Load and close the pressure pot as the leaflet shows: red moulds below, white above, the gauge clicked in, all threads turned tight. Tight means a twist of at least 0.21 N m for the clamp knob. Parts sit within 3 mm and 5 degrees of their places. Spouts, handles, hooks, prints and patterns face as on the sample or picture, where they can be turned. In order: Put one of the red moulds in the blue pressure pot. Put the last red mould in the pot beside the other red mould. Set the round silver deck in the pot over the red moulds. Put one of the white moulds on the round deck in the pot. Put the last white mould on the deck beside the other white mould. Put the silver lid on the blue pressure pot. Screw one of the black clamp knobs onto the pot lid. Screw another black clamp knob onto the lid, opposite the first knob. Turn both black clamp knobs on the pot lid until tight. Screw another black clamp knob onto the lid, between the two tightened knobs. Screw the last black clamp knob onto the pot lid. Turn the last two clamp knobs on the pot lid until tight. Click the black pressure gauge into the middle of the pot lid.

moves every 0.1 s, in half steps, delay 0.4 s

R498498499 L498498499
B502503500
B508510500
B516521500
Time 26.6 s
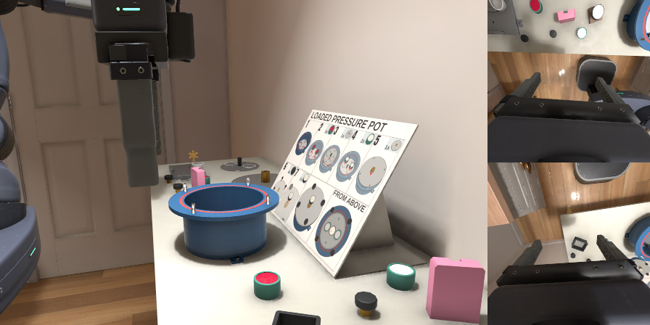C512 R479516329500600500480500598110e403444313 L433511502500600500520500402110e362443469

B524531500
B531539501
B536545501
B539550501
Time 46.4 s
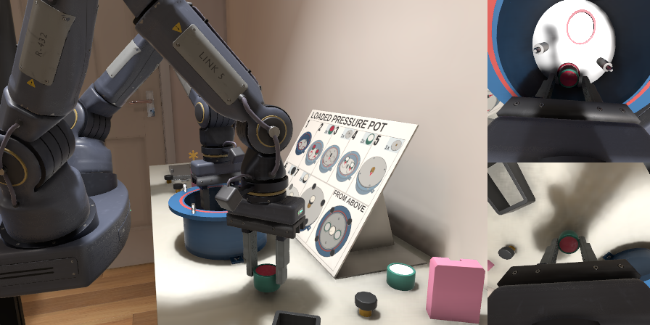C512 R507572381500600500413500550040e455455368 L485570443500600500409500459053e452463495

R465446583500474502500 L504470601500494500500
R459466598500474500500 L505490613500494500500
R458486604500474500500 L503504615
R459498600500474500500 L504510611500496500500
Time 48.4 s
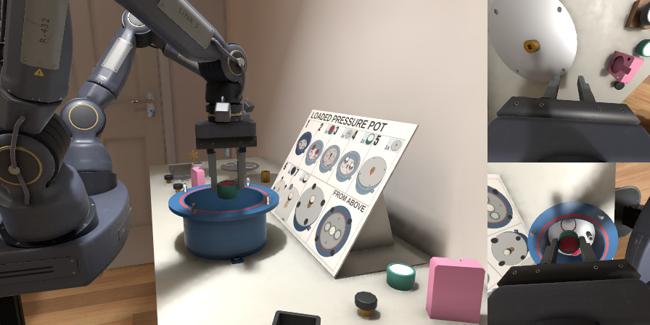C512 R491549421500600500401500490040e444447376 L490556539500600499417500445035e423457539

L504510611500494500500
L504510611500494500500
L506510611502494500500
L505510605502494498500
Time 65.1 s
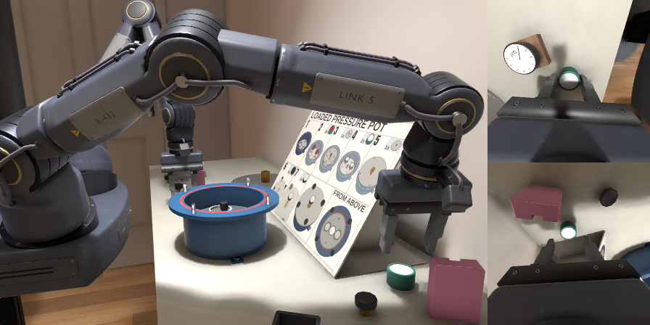C512 R561563382500596529400500500056e484491367 L457577495500600500402500481041e429453527

L498476500
L498452498
L504432493498498500500
L511416478
L520410461500498502500
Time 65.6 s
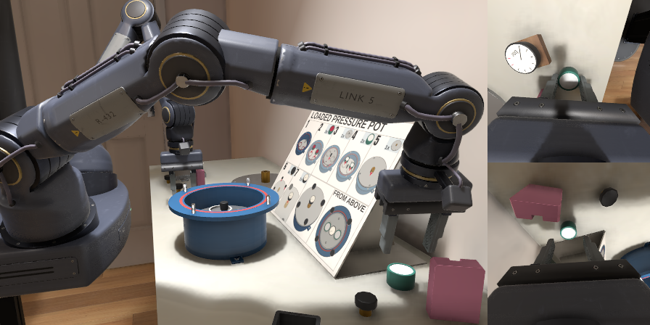C512 R561563382500596529400500500056e484491367 L457576494500600500402500481041e428452527

L531422441500498502500
L542436423
L547458412500498500500
L550474408500496500500
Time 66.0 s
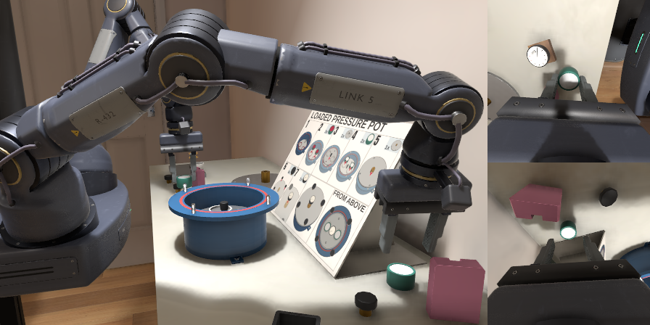C512 R561563382500596529400500500056e484491367 L458561491501600500402501480040e416448528

L550482406
L552484407
L550486406500498498500
L550490408
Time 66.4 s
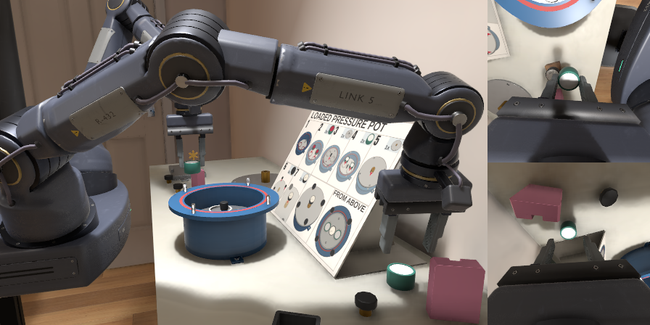C512 R561563382500596529400500500056e484491367 L467549475500600500402500479040e420447523

L546498418498498498500
L536506434498496500500
L523512458
L510514480
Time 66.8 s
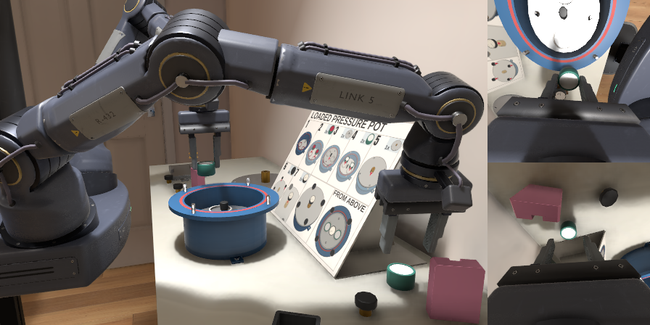C512 R561563381500596529400500500056e484491367 L478546455500600500403500477040e435451512

L501510494
hold
hold
hold
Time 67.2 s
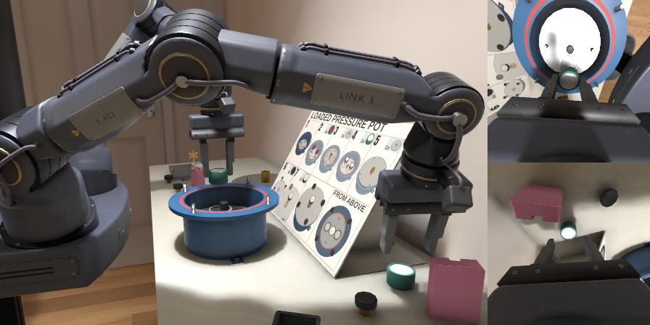C512 R561564381500596529400500500056e484491367 L485548443499600500403499475040e444456502

hold
R497506504 L497510504
R496516507 L497524504
R498530512 L498542502
R499542514 L498554502500498498500
R499546516 L500550502
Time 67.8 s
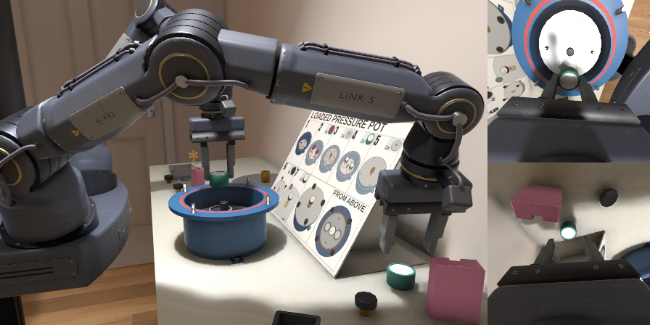C512 R561563381500596529400500500056e484491367 L485549442500600500403500475040e445457501

R497540514 L498536502
R498526510 L498522502
R496516507 L498518502
R497508504
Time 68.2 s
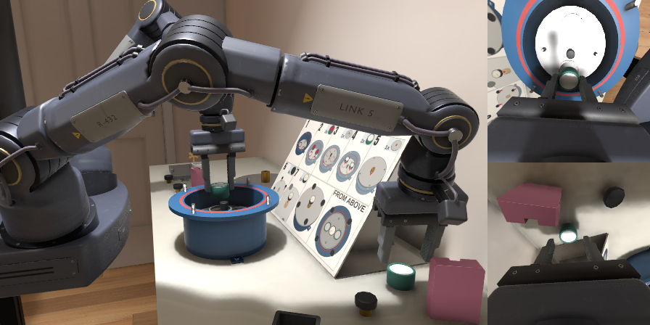C512 R561570383500596529400500500056e485493368 L485557443500600500403500474040e448459499

hold
L498498502
hold
R498496502500500500476 L498500502500500500512
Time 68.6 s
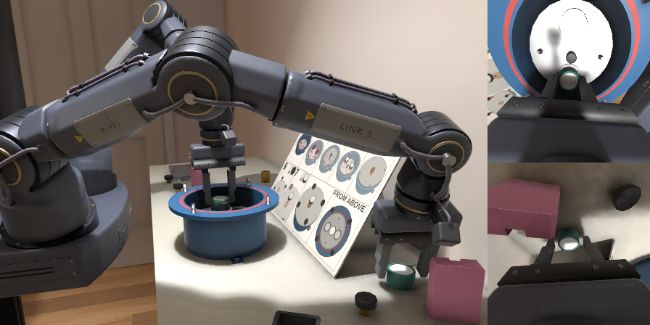C512 R561576385500596529400500500056e486496368 L485564443500600500403500474040e450461498

hold
hold
hold
hold
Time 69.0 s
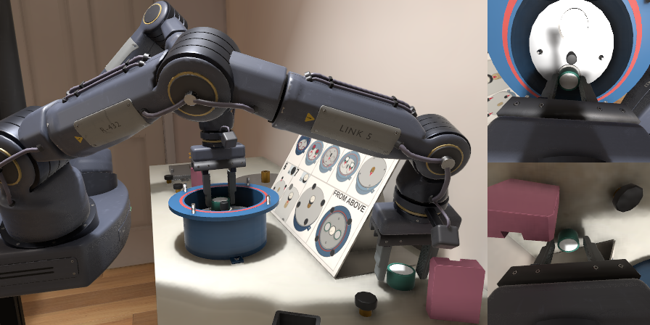C512 R561577385500596529400500500056e487496368 L486564443500600500403500474040e450461498

hold
hold
hold
hold
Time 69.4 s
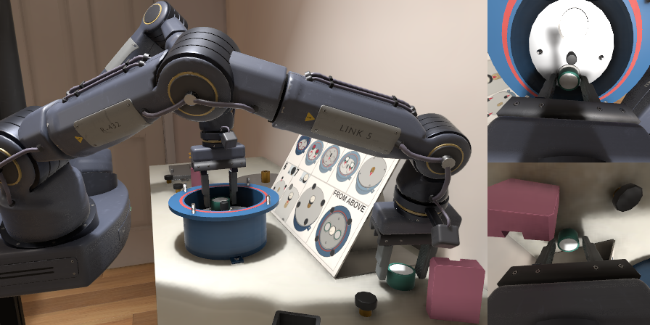C512 R561577385500596529400500500045e487496368 L486564443500600500403500474053e450461498

hold
hold
hold
hold
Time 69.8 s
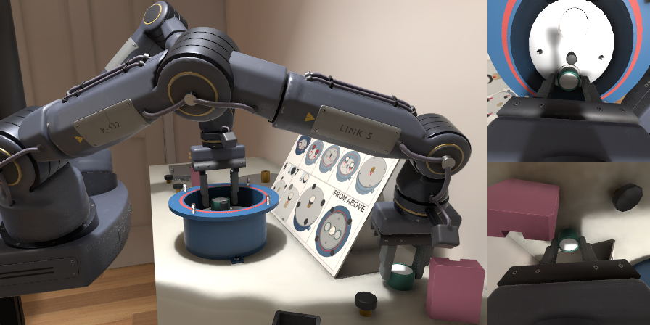C512 R561577385500596529400500500040e487496368 L486564443500600500403500474052e450461498

hold
R498488500 L498488502
R498476498 L498472502
R500454492500498500500 L497448504
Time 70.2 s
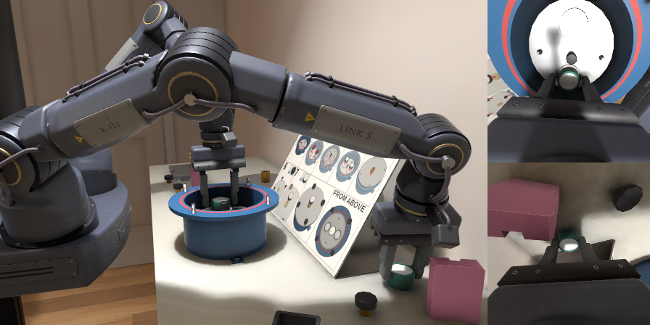C512 R561577385500596529400500500040e487496368 L486564443500600500403500474052e450461497

R497434485500494500500 L500432510500500500494
R490414480500494498500 L510428539
R475406474500494500500 L520436570e474484558
R448418473500494500500 L526464593
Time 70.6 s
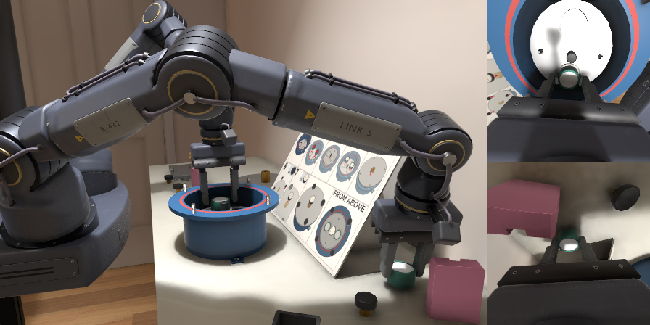C512 R561575385500596529400500500040e486495368 L486562443500600500403500474052e449461498

R425438476500492500500 L530492602
R406462491500492500500 L529512606
R398478509500494500500e425426470 L533518609
R399486532500494502500 L533520609
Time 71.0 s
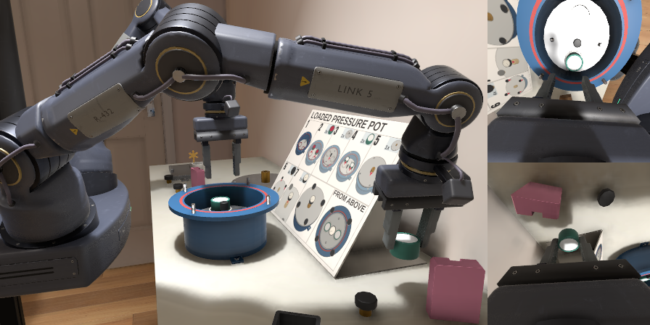C512 R559559381499596530400500496040e483488366 L488548450500600500403500474052e443456506

R404488550500494502500 L533520607
R407488564500492500500 L531522608
R412488572500494500500 L531522608
R419486573502494502500 L531520607
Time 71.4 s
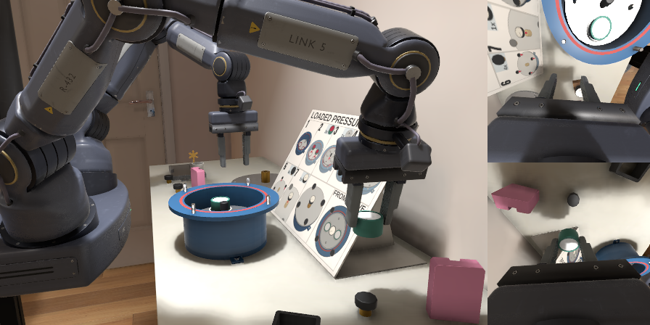C512 R542550379498596529400501491040e468471360 L494549471500600500403500474046e440456518

R421488574502494502500 L531520607
R421488574500492500500 L531520607
R419488575500492500500 L531520607
R419490575500494500500 L531520607
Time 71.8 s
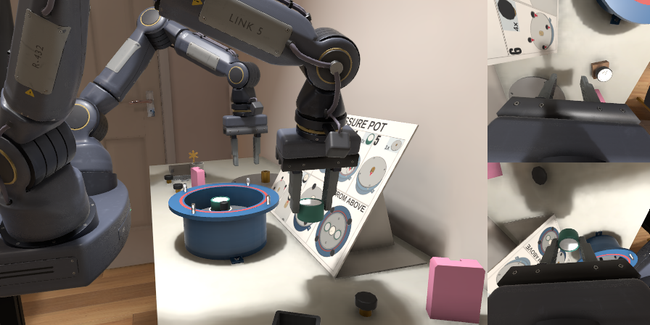C512 R523548390497596529401501486040e455459361 L501553494500600500403500474046e439459527

R424496572500494500500 L530520602
R432502563500494500500 L528518594
R447508550502494500500 L523514576
R465514532502494502500 L517510555
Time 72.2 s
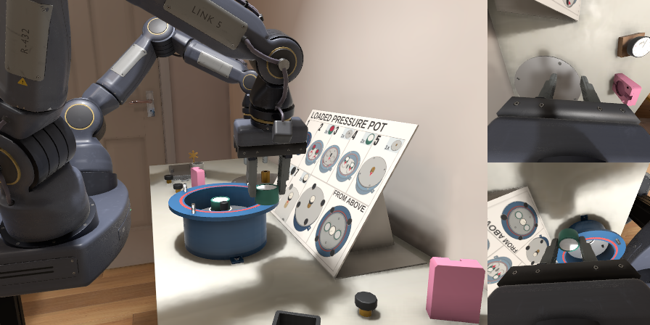C512 R507546406495596529402501481040e446452364 L508558516500600500403500474046e440465534

R480516516500492502500 L509506535
R493510505 L503502515
hold
hold
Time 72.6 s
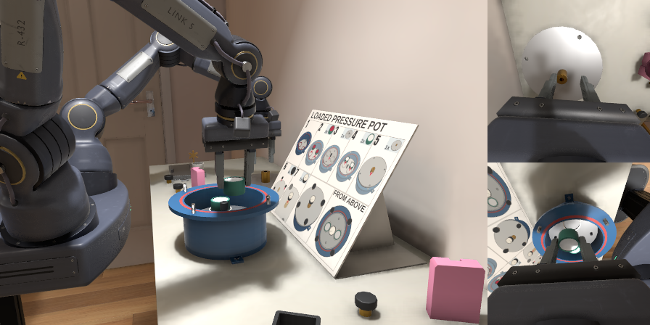C512 R493546419494596528403501478040e441448367 L514562535500600500403500474046e443471540

hold
hold
hold
hold
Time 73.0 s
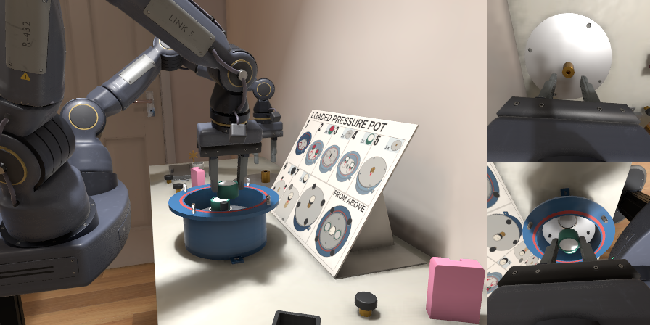C512 R491549421492596528403500474040e442449367 L516563540500600500403500474046e443473542

R498500498 L498498498
hold
R498500498
hold
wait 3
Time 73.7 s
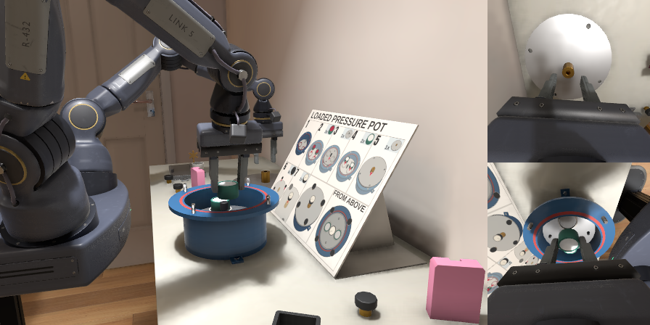C512 R491549421492596528403500474040e442449367 L516563540500600500403500474046e443473541

hold
R498510500502500498500 L500506500
R498524502 L500516498
R500544502 L500532498
R500554500 L500544500
R498550500 L500548500
R498536500 L498544500
R498524500 L498530500
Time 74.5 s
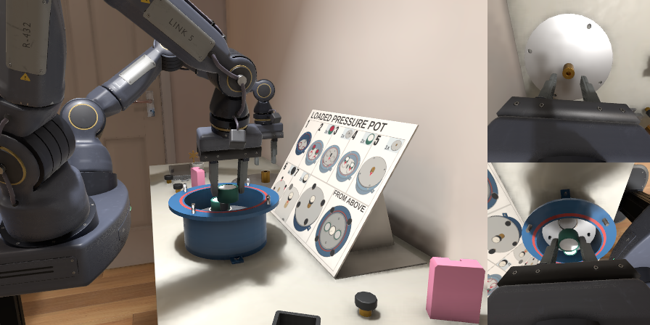C512 R491552421493595529403500474040e444450367 L516564540500600500403500474046e444474542

R498516500 L498516500
R498508500 L498506500
hold
hold
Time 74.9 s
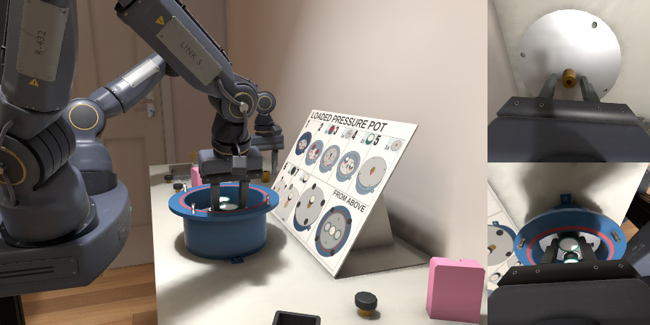C512 R491562421493595529403500474040e451453367 L516574540500600500403500474046e447478542

hold
R498500500498500500512 L500498500500500500473
hold
R498500500500500500500 L498498500
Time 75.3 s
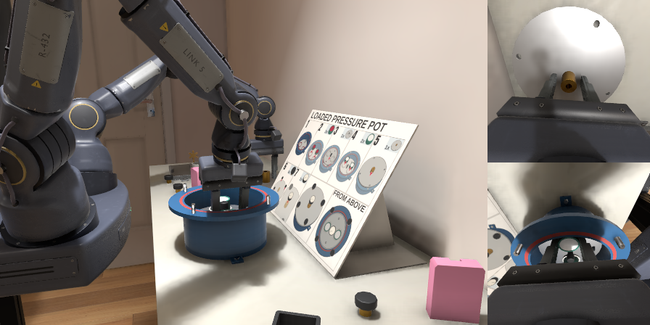C512 R491564421493595529403501474040e452454367 L516577540500600500403500474046e448479543

hold
hold
hold
hold
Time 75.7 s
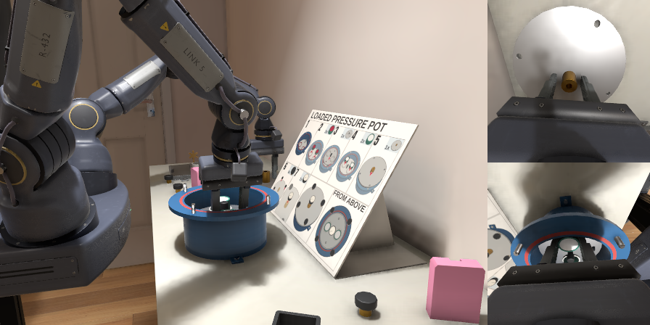C512 R491564421493596528403500474040e452454367 L516577540500600500403500474046e448480543

hold
R498488500 L498488500
R498474500 L498474500500496500500
R498452498 L498446500500490500500
R502436492498498500494 L500412498500482498500e478468496
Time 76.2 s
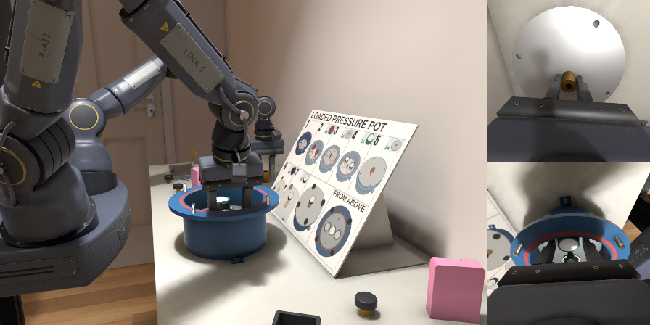C512 R491564421493596529403500474052e452454367 L516577540500600500403500474029e448480543

R517428475494494499500 L502380498500480498500
R538434457492490498500 L498372498500478498500
R556462436491490496500 L494372489500478498500
R565494424491490496500 L483384474500480498500
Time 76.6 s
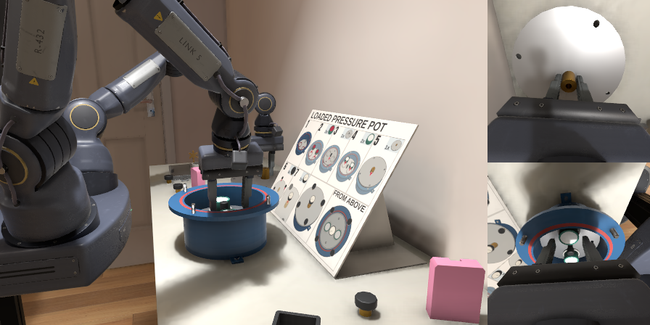C512 R491557421493596528403500474052e448452367 L516572540499600500405499469029e447478542

R570518419491490496500 L469400453500480500500
R572528419491490496500 L455418433500478500500
R570532420491492496500 L444446417500480500500
R570532420491490496500 L441466410500480500500
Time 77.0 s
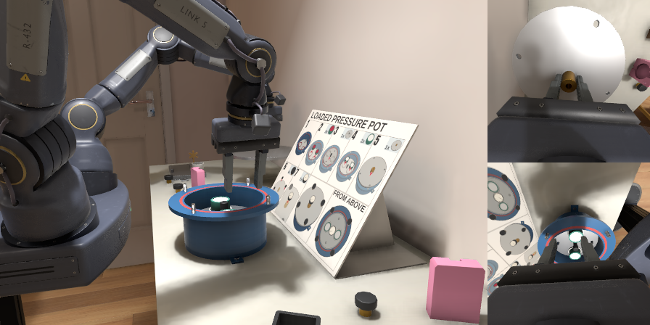C512 R500547411493597522405500468046e443450367 L515548539500600500411500454029e440469539

R570532420491490496500 L440484406500480500500
R569530422489490494500 L445490403500480500500
R569530422489490494500 L452490398498480500500
R569530424491490494500 L460490396498480500500
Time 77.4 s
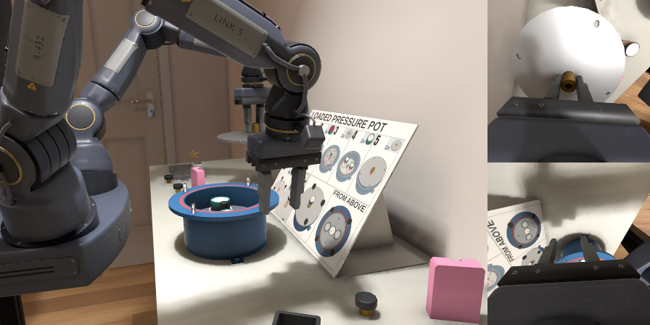C512 R516552395494599515408500461046e452456364 L506535524500600500420501440029e431458534

R563528431491490494500 L467490391500480500500
R553522443491492494500 L474490388500480502500
R535512460491490494500 L482490390498480500500
R521508476491490494500 L488492389498478500500
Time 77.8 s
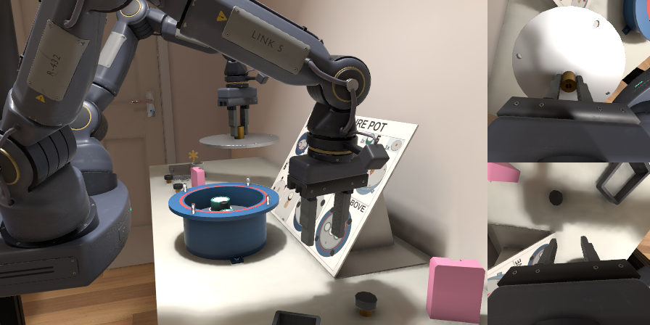C512 R530559378496600508411500454046e462464362 L495535504501600500430500428029e425451528

R508502489493494494500 L491492388500478500500
L493490388500480500500
R498496500 L493490388500480500500
L493490388498480500500
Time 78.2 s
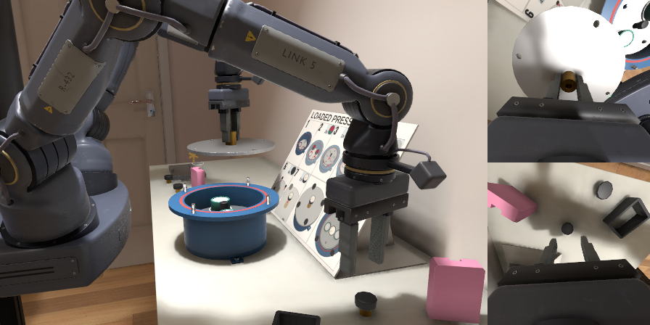C512 R540563368498600502414500448046e469472360 L491536481500600500442500418029e427449521

L492494392498480500500
L493496396498480500500
R497498504 L493502407500480500500
L495506423500480500500e527520446
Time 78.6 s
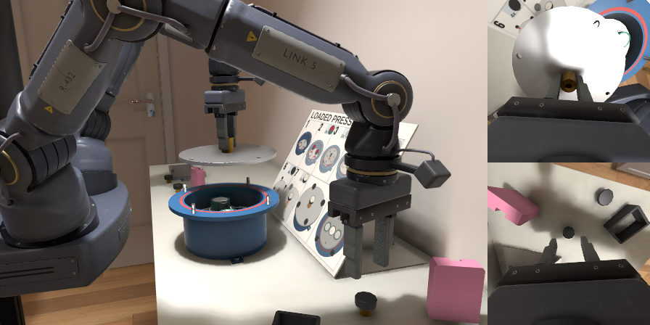C512 R541564367500600500415500447046e470472361 L490536457500600501457501410029e434450509

L496510452500478500500
L498508479498480500500
L498500498498488498500
hold
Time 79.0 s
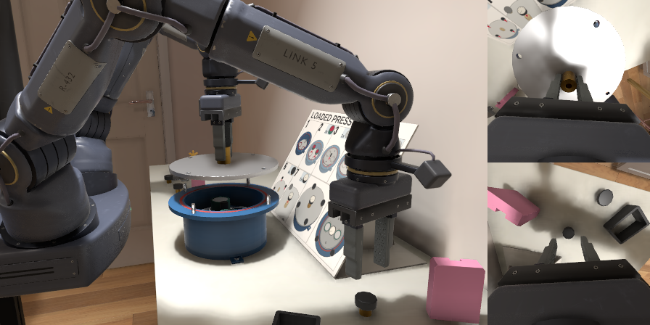C512 R541564367500600500415500447046e470472361 L489538436500600501471500404029e440453494

L497488504500500500500
hold
hold
hold
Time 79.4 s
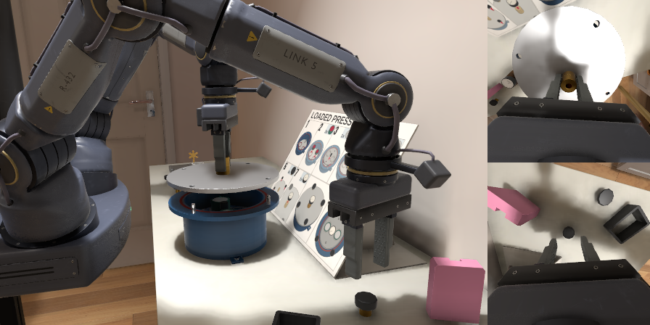C512 R541564367500600500415500447046e470472361 L489541431500600500482500402029e443455489

hold
hold
R497496504 L497488504
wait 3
R498504502 L496498501
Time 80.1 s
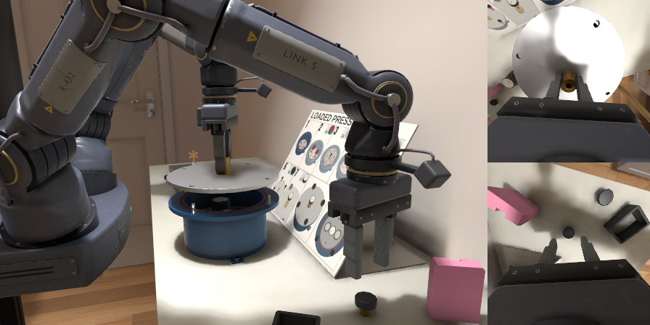C512 R541564367500600500415500447046e470472361 L489541431500600500482500402029e443455489

R498514502 L496508501
R496532501 L498516502
R496546501 L498518502
R498548502 L498516502
R498540502 L496510501
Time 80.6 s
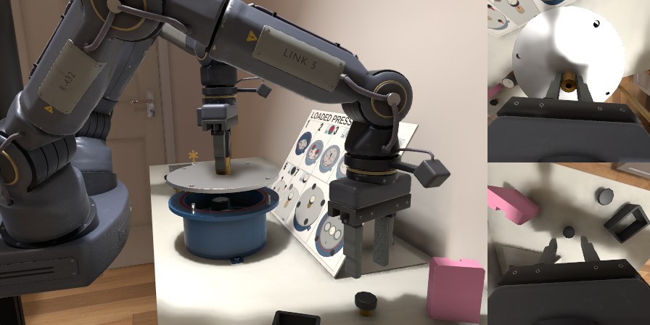C512 R541564367500600500415500447046e470472361 L489542432500600500482500402029e443455489

R498528502 L498506502
R498518502 L496506501
R498506502 L498506502
L498504502
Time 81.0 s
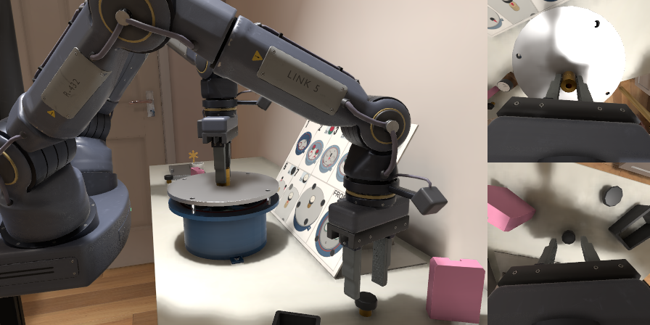C512 R541572367500600500415500447046e472476360 L488548432500600500482500402029e444457488

hold
hold
hold
R498498502500500500473 L498502502500500500518
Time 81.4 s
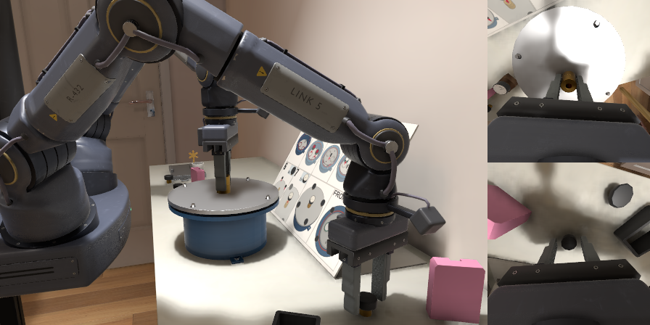C512 R541577367500600500415500447046e474478360 L488552432500600500482500402029e446458488

hold
hold
R500498500
hold
hold
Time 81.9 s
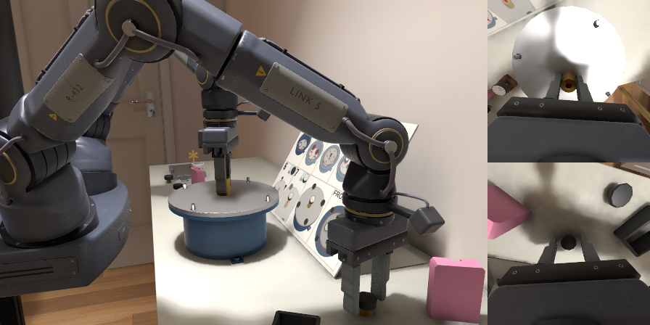C512 R541577367500600500415500447046e474478360 L488552432500600500482500402029e446458487

hold
hold
R498486502500498500500 L498488502
R497470504500492500500 L498476502
R494448509500480498500 L496454501
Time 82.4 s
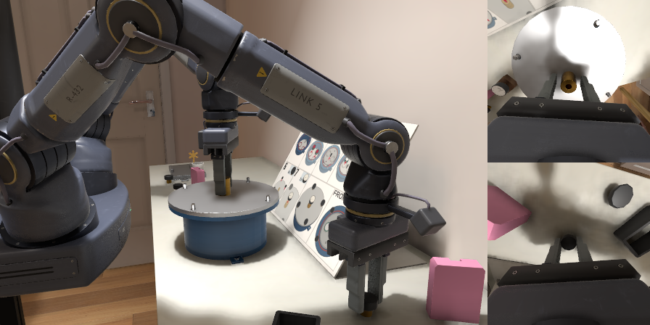C512 R541577367500600500415500447029e474478360 L489553432500600500482500402047e446458487

R489432516500468500500 L494436507500498500500
R480424528500462500500 L484428529500490500500
R473428543500460500500 L474436556500484500500
R464436556500460500500 L463464582500480500500
R460446563500462500500 L456492595500480500500
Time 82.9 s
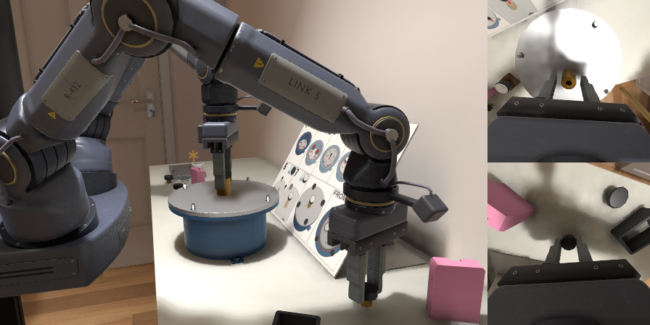C512 R541572368500600500419500442029e472476360 L488548432500600500482500402047e445457488

R460456567500462500500 L453510599500480500500
R457462569500462500500 L453516597500480500500
R456462573500460500500 L453520599500480500500
R456464573500462500500 L455522599500480500500
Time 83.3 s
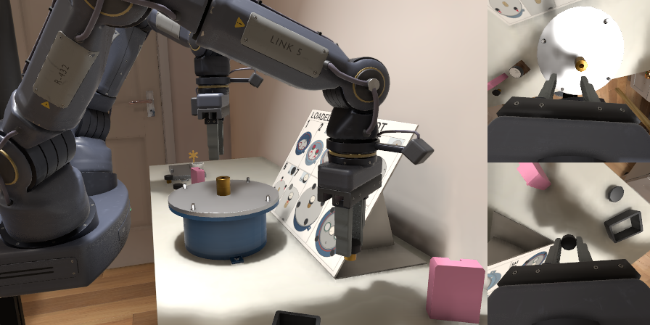C512 R536558376500600500439500421029e465467361 L484536442500600500492500400047e435450497

R456466573500462500500 L455520597500480500500
R454466572500460500500 L453520600502480500500
R454466572500460502500 L453520599502480500500
R457466571500462502500 L455522597500480500500
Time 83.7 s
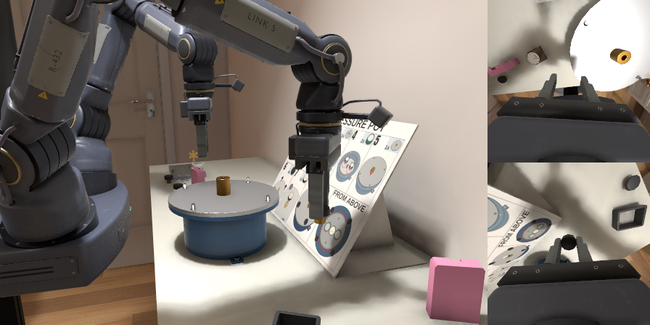C512 R528550390501600500463500407029e459460364 L475540462500600500506500400047e423445509

R460468567500462500500 L456520595500480500500
R461470561500462500500 L455520597500480500500
R470476547502462500500 L453522597502480500500
R481486531502464500500 L455524597502480500500
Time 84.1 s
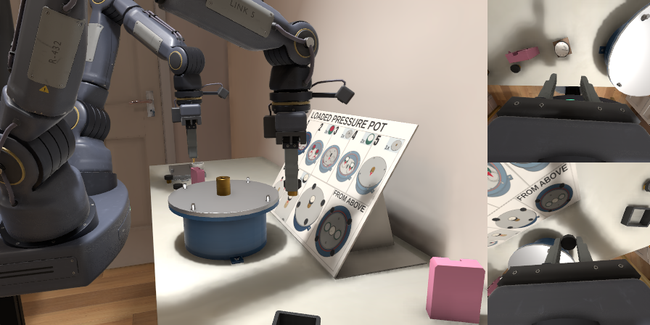C512 R519543405500600500490500400029e456456367 L465544482500600500521500402047e410442518

R491494512500476500500 L456530593500480500500
L459538588500480500500
R498498500 L465546570502480500500
L476548548502480500500
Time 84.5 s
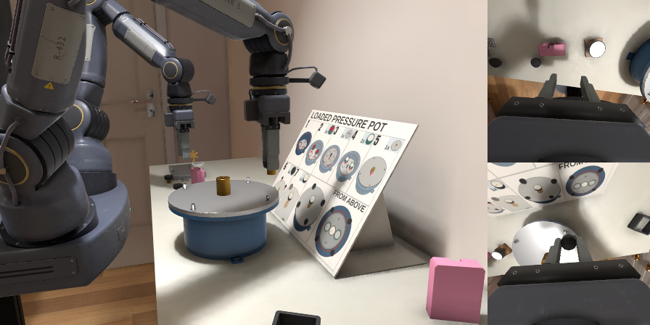C512 R511537417500600500518500402029e454454370 L456549502501600500535499406047e398442523

L486542526502480500500
L496528509500482500500
L498514502500488500500
hold
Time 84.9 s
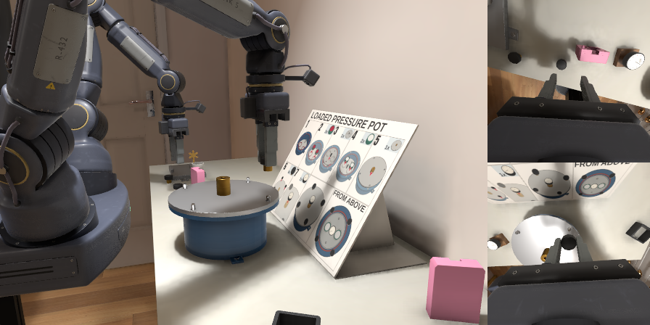C512 R510537419500600500528500404029e454454370 L448557520500600499548499412047e393442525

hold
hold
hold
hold
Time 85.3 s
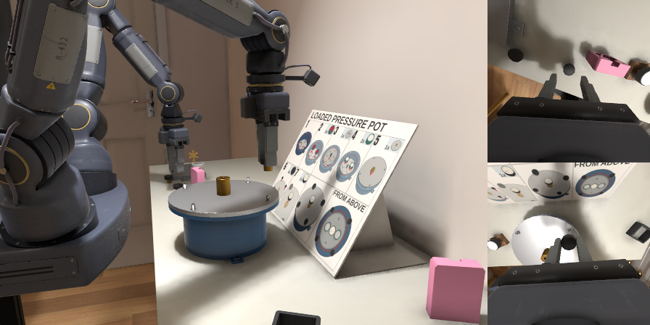C512 R510537419500600500528500404029e454454370 L447564524500600499558499419047e398443526

hold
R498500498 L500500498
hold
hold
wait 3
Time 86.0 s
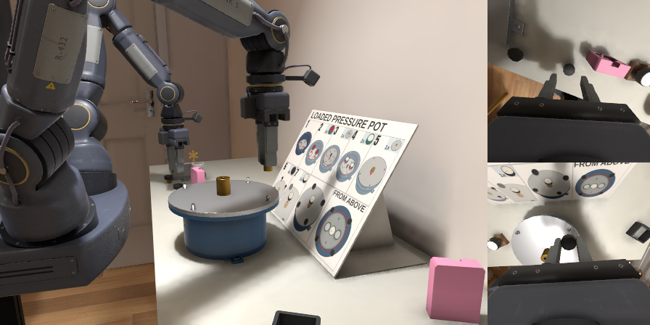C512 R510537419500600500528500404029e454454370 L447564523500600500558500419047e399443526

hold
R498506500 L498506500
R498516500 L498516500
R496532499 L498532500
R496544499e520516494 L500546500
R496544499 L500550500
R498534500 L498542500
R498524500 L498528500
